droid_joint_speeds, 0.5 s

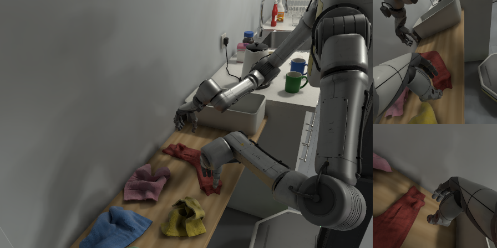R joints 34 12 -64 89 -1 -82 78, 593 29 100, 0 0 -100, 100 -8 0, 48, tips 13 18 134, 25 83 135, 6 83 135, -11 84 131. L joints -9 52 -30 125 50 -51 -22, 386 274 75, 0 0 -100, -52 86 0, 42, tips 14 -21 134, 24 -80 135, 7 -80 135, -11 -80 131. Torso joints 926. Camera 139 1014 818, 35 -77 -54, -92 -38 -6

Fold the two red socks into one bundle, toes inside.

[0.03, -0.17, -0.04, -0.29, -0.10, 0.08, 0.12, 0.37, -0.001, -0.014, 0.002, 0.000, 0.014, 0.000, 0.000, 0.013, 0.000, 0.000, 0.014, 0.000, 0.03, -0.06, -0.05, -0.07, -0.04, 0.01, -0.01, 0.70, 0.001, -0.001, 0.000, 0.000, 0.005, 0.000, 0.000, 0.006, 0.000, 0.000, 0.005, 0.000, 0.000]
